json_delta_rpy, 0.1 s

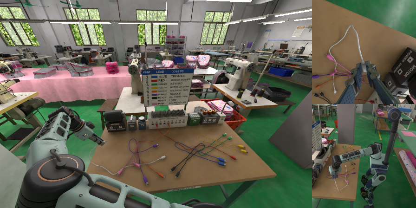R 475 432 165, 20 -28 -94, 82 58 0, 13. Base. Head -6 32. Camera 9 126 722, 84 -9 -53, -10 -99 0

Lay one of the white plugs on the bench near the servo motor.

{"arm": {"position": {"x": -1.3, "y": 19.4, "z": -9.5}, "rotation": {"roll": 0.0, "pitch": 0.0, "yaw": 4.5}, "grip": 0.00}}
